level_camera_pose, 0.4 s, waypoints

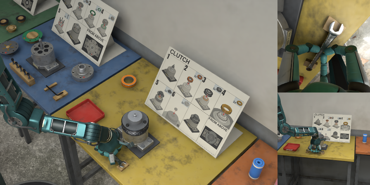R -115 1346 922, 1 100 1, -73 2 -68, 11, tips 0 -21 138, 9 5 133, -9 5 133. Camera 2177, 0 72 69, 100 0 0
R471837480501600501427502432011t500500500i500500500m500500500

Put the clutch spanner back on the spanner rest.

R472837480501600500427501431000t500507496i499500499m501500499
